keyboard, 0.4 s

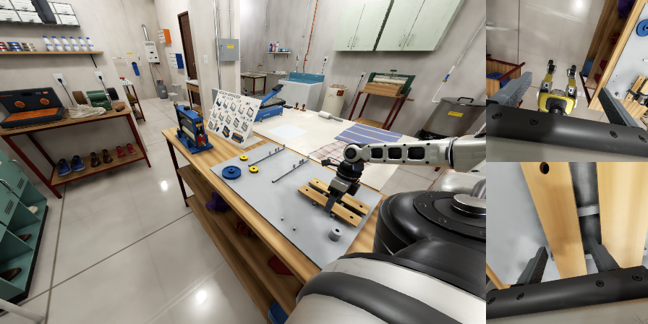R 326 464 400, -14 98 -13, 75 19 63, 67. L -245 -36 180, 0 100 0, 77 0 64, 110. Base. Head -40 34. Camera 496, 0 56 83, 100 0 0

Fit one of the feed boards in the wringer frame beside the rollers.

R> f1 x7
